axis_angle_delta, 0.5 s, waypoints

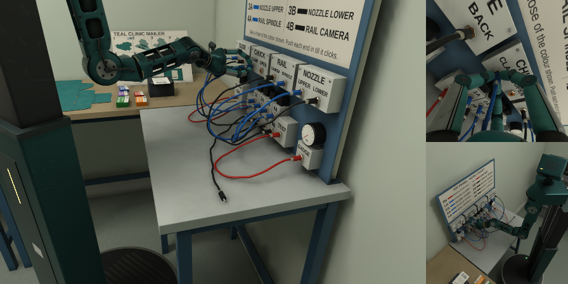R 557 -208 223, 74 -65 -15, -51 -70 50, 12, tips 0 -14 152, 12 7 152, -13 8 152. Base. Camera -360 -697 444, 73 50 -46, 57 -82 2

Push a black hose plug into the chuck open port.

position: -4.5 2.9 3.0; gripper: 3.0; thumb: 0.0 -0.9 0.0; index: 0.8 0.5 0.0; middle: -0.7 0.4 0.0
base: 0.0 0.0 0.0
